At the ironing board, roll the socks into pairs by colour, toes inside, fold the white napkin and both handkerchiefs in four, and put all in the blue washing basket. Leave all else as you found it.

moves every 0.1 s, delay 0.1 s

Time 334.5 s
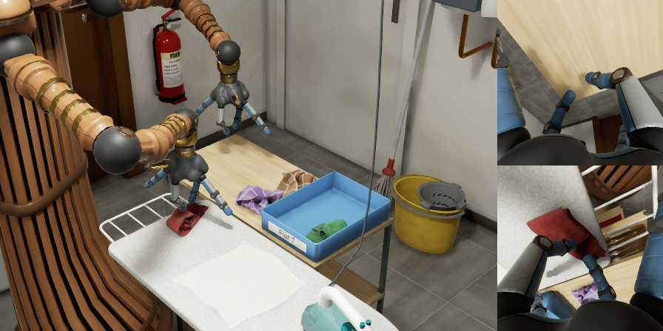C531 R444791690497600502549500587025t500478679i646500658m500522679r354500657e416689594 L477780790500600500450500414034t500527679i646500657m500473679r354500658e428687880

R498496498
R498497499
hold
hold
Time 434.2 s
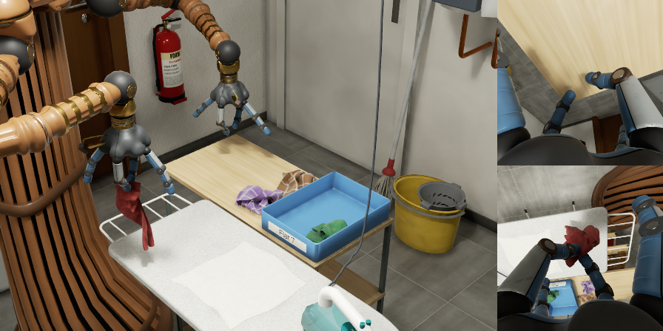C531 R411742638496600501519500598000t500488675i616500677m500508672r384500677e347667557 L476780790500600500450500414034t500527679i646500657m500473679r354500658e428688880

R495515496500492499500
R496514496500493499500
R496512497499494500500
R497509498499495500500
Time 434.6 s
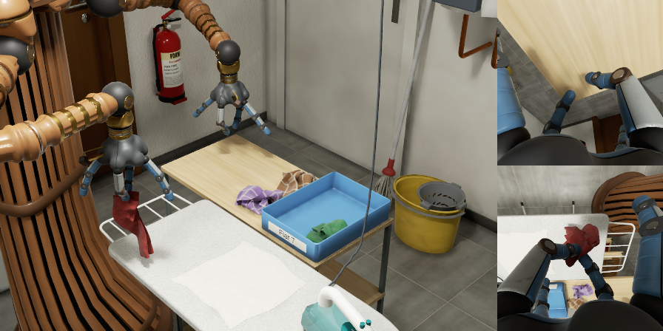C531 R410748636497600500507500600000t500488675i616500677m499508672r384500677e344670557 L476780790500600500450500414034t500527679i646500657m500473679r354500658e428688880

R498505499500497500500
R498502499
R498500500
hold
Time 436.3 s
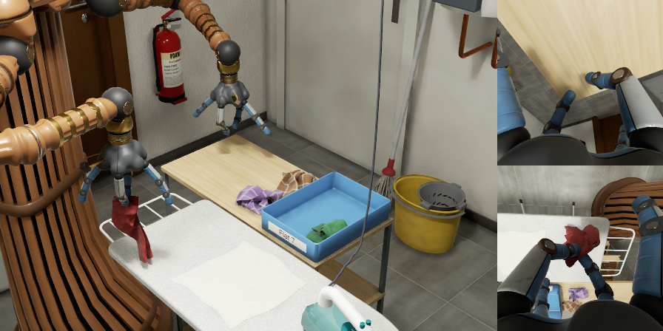C531 R409751636496600500503500600000t500488675i616500677m499508672r384500677e344671558 L476780790500600500450500414034t500527679i646500657m500473679r354500658e428688880

R501503502
R502505503500501500500
R504506505500502500500
R506508506500502500500
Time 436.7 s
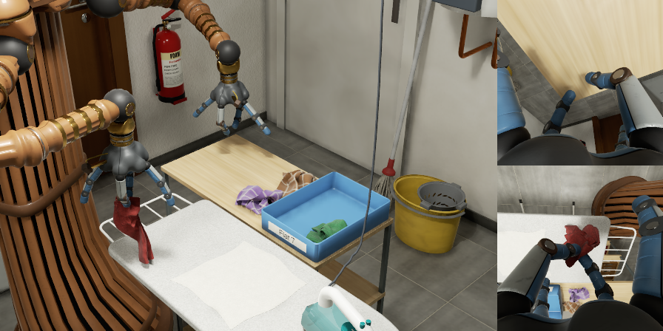C531 R411753637496600500504500600000t500488675i616500677m499508672r384500677e347673558 L476780790500600500450500414034t500527679i646500657m500473679r354500658e428688880

R507510506500502499500
R507510507500503499500
R506509508500503500500
R507509507500503500500
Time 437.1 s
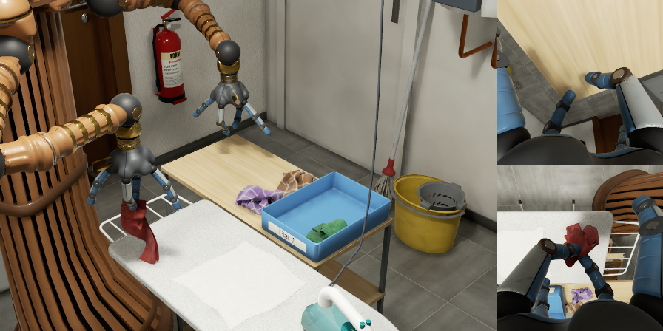C531 R414757641496600500509500600000t500488675i616500677m499508672r384500677e352677559 L476780790500600500450500414034t500527679i646500657m500473679r354500658e428688880

R507509507500503499500
R507509507500503499500
R507509508500503500500
R507509508500504500500
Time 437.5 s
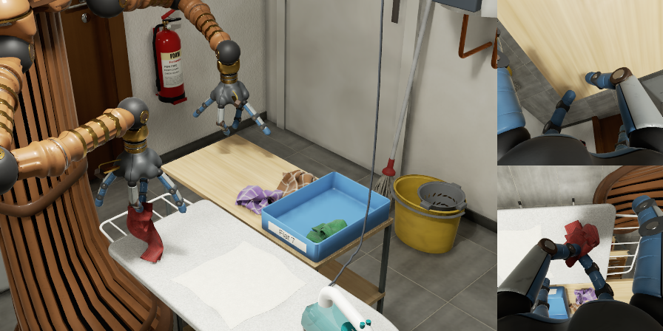C531 R418762644496600500513500599000t500488675i616500677m500508672r384500677e358682561 L476780790500600500450500414034t500527679i646500657m500473679r354500658e428688880

R507509507500507499500
R507509508500508499500
R507508508500507500500
R507508509500507500500
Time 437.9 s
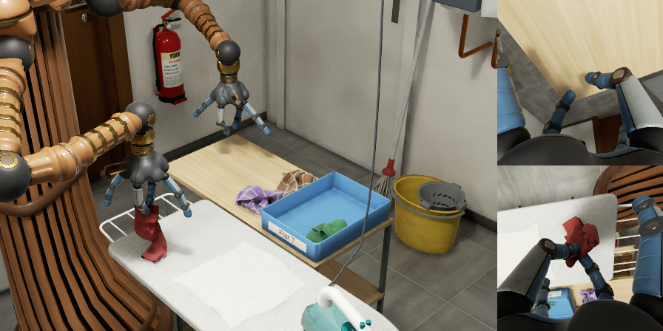C531 R422766647496600500524500597000t500488675i616500677m500508672r384500677e363687563 L476780790500600500450500414034t500527679i646500657m500473679r354500658e428687880

R508508509500508499500
R507508508500508499500
R507508508500507500500
R507508509500507500500e511510506
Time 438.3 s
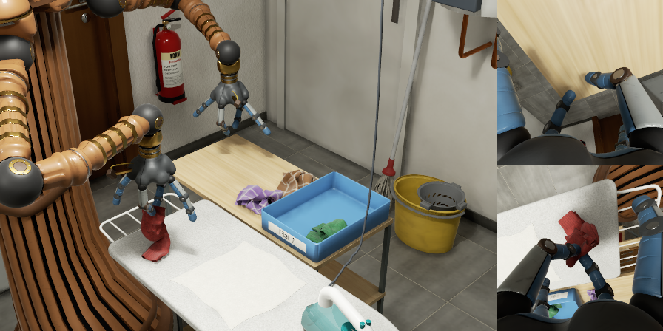C531 R426770651497600501535501594000t500488675i616500677m500508672r384500677e367693566 L477780790500600500450500414034t500527679i646500657m500473679r354500658e428687880

R507508509501508499500e511509508
R507508509500508499500
R507507509500508500500
R507507509500508500500
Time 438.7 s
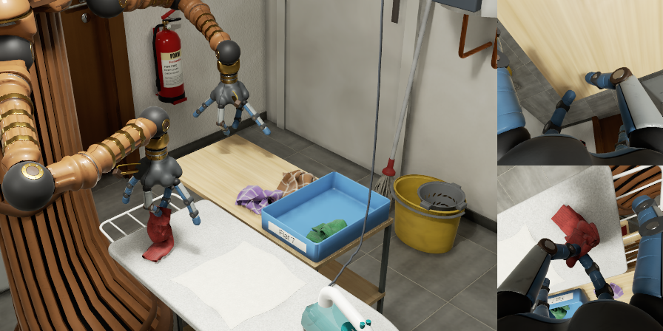C531 R430773655497600501547500588000t500488675i616500677m500508672r384500677e372697569 L477780790500600500450500414034t500527679i646500657m500473679r354500658e428688880

R507507508500508499500
R507507509500509499500
R508507509501509500500
R508507509500509500500
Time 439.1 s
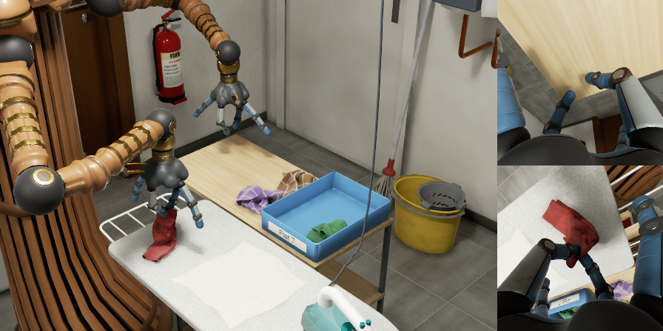C531 R434777659497600502558500581000t500488675i616500677m501508672r384500677e376703573 L477780790500600500450500414034t500527679i646500657m500473679r354500658e428688880

R507507509500510499500
R507507509500510499500
R507507508500509499500
R508507509500509500500
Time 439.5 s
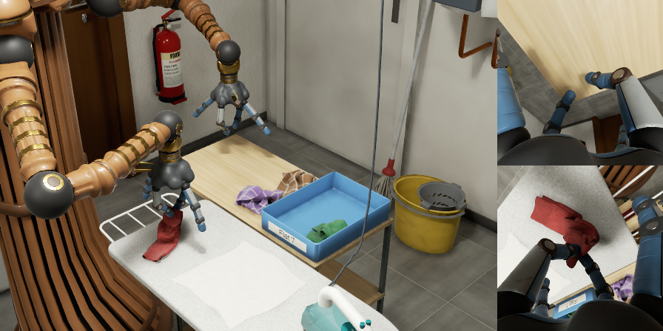C531 R438780663498600502570500572000t500488675i616500677m501508672r384500677e379708577 L477780790500600500450500414034t500527679i646500657m500473679r354500658e428688880

R508506509500509500500
R506506508500509499500
R505505506500508499500
R503503505501505500500
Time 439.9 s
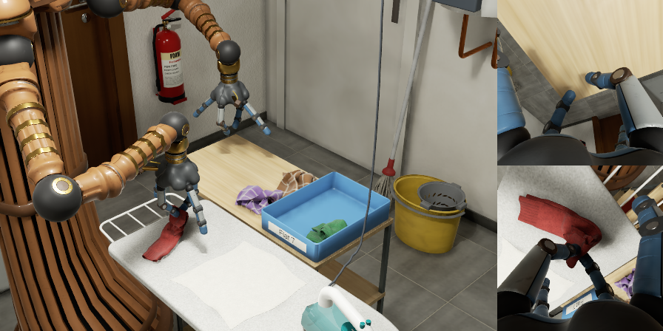C531 R441783667498600502579500562000t500488675i616500677m501508672r384500677e382713581 L477780790500600500450500414034t500527679i646500657m500473679r354500658e428688880

R502501503
R500500500500501499500
hold
hold
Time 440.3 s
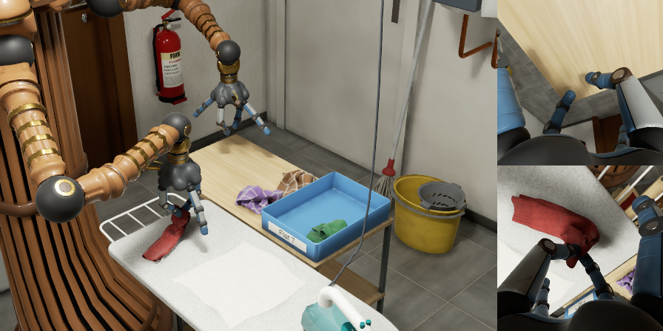C531 R442784668498600503580500560000t500488675i616500677m501508672r384500677e382714582 L477780790500600500450500414034t500527679i646500657m500473679r354500658e428688880

hold
R499498499501500499500
R498497499502499498500
R496496498504498495500
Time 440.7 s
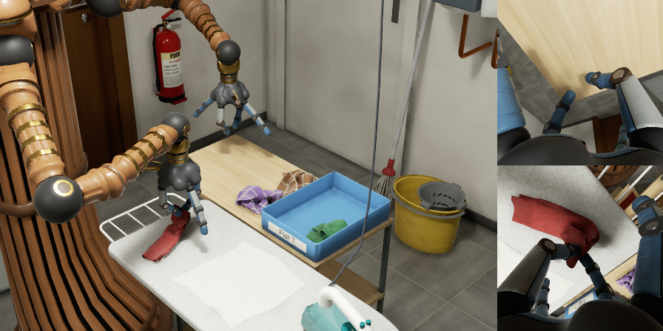C531 R442783668500600504580498560000t500488675i616500677m501508672r384500677e380714581 L477780790500600500450500414034t500527679i646500657m500473679r354500658e428688880

R495495497507497492500
R494495495508497491500
R493496494509496490500
R492497494510495489500
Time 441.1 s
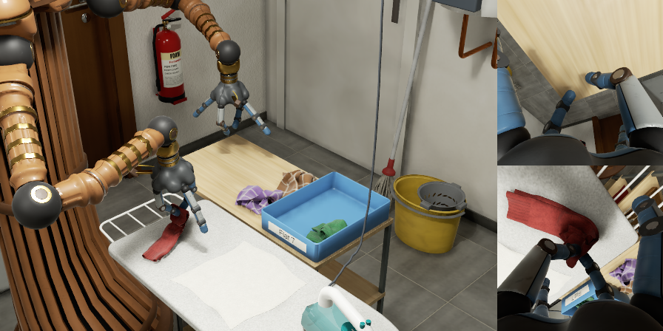C531 R440781667512598515575481563000t500488675i616500677m501508672r384500677e365715576 L476780790500600500450500414034t500527679i646500657m500473679r354500658e428688880

R492499493510495489500
R492501493509495490500e453498491
R492503492509494491500
R492505491509494492500m499479485
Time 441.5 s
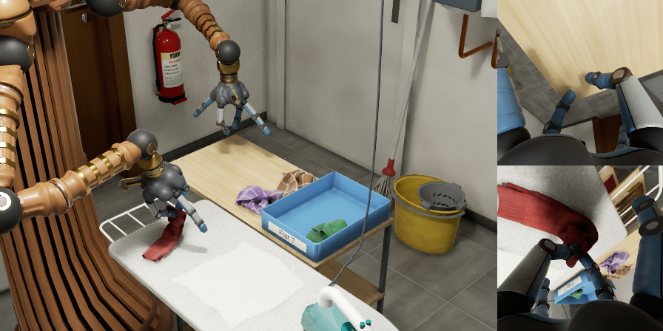C531 R438781664525592530565461565000t500489675i616500677m501508673r384500677e344714572 L476780790500600500450500414034t500527679i646500657m500473679r354500658e428687880

R493506491508495493500
R495505494506497495500
R496504497503498497500
hold
